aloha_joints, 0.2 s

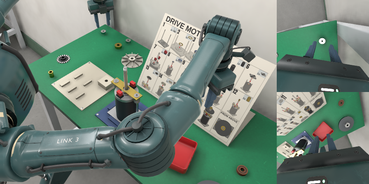R joints 109 34 -98 68 -76 99 -147, 558 -240 1046, -1 0 -100, 2 -100 0, 26. L joints 99 56 -119 57 -73 73 83, 531 505 858, 2 -1 -100, 100 -7 2, 42. Torso joints 347. Base. Camera 186 -603 1587, 30 62 -73, 90 -43 0
[1.721, 0.971, -2.085, 0.992, -1.270, 1.282, 1.457, 0.38, 1.902, 0.600, -1.716, 1.192, -1.330, 1.721, -2.570, 0.23, 0.347, 0.000, 0.000, 0.000]

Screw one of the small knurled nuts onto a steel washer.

[1.711, 0.977, -2.083, 0.990, -1.264, 1.278, 1.457, 0.38, 1.903, 0.601, -1.716, 1.193, -1.330, 1.721, -2.569, 0.23, 0.347, 0.000, 0.000, 0.000]
